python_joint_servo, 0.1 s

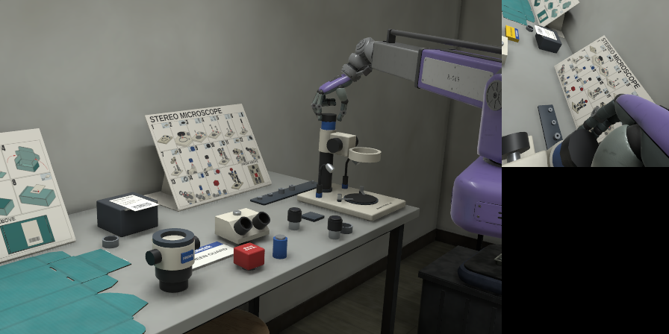R joints 44 94 242 36 -83 -75, 660 -430 264, 0 0 -100, 86 50 0, 46, tips 15 14 122, 24 75 123, 7 75 123, -8 31 79, -18 32 70. Torso joints 700. Base. Camera -48 1162 530, 51 -82 -24, -85 -53 3
arm.servo_j([0.765, 1.634, 0.242, 0.624, -1.455, -1.308])
arm.gripper.move(0.046)
arm.move_thumb(0.015, 0.014, 0.122)
arm.move_index(0.024, 0.075, 0.123)
arm.move_middle(0.007, 0.075, 0.123)
arm.move_ring(-0.008, 0.031, 0.079)
arm.move_little(-0.018, 0.032, 0.070)
torso.move(0.700)
base.move(0.000, 0.000, 0.000)

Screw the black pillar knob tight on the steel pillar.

arm.servo_j([0.750, 1.636, 0.210, 0.550, -1.285, -1.042])
arm.gripper.move(0.026)
arm.move_thumb(0.016, 0.027, 0.120)
arm.move_index(0.023, 0.070, 0.122)
arm.move_middle(0.006, 0.067, 0.121)
arm.move_ring(-0.008, 0.030, 0.075)
arm.move_little(-0.017, 0.031, 0.067)
